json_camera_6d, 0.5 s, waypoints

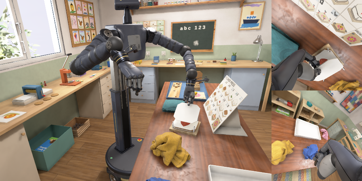R 2 10 725, 4 94 34, 69 22 -69, 0, tips 21 44 80, 17 48 125, 6 43 74, -10 40 66, -22 39 60. L 362 98 1158, -39 73 -56, -27 -67 -69, 0, tips 15 -40 124, 23 -52 125, 6 -52 124, -10 -43 56, -22 -41 51. Base. Camera 629, -5 -94 -34
{"right": {"position": [0.002, 0.010, 0.725], "rotation": [0.718, -0.264, 0.644, 0.695, 0.215, -0.686], "gripper": 0.000, "thumb": [0.021, 0.044, 0.080], "index": [0.017, 0.048, 0.125], "middle": [0.006, 0.043, 0.074], "ring": [-0.010, 0.040, 0.066], "little": [-0.022, 0.039, 0.060]}, "left": {"position": [0.362, 0.098, 1.158], "rotation": [0.879, 0.116, -0.462, -0.272, -0.674, -0.687], "gripper": 0.000, "thumb": [0.015, -0.040, 0.124], "index": [0.023, -0.052, 0.125], "middle": [0.006, -0.052, 0.124], "ring": [-0.010, -0.043, 0.056], "little": [-0.022, -0.041, 0.051]}, "base": [0.000, 0.000, 0.000]}

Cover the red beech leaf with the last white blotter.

{"right": {"position": [0.003, 0.010, 0.725], "rotation": [0.722, -0.267, 0.638, 0.690, 0.211, -0.692], "gripper": 0.000, "thumb": [0.021, 0.044, 0.080], "index": [0.017, 0.048, 0.125], "middle": [0.006, 0.044, 0.074], "ring": [-0.010, 0.040, 0.067], "little": [-0.022, 0.039, 0.060]}, "left": {"position": [0.361, 0.104, 1.157], "rotation": [0.880, 0.114, -0.461, -0.273, -0.672, -0.688], "gripper": 0.001, "thumb": [0.017, -0.056, 0.118], "index": [0.022, -0.044, 0.121], "middle": [0.006, -0.046, 0.122], "ring": [-0.010, -0.043, 0.056], "little": [-0.021, -0.041, 0.052]}, "base": [0.000, 0.000, 0.000]}
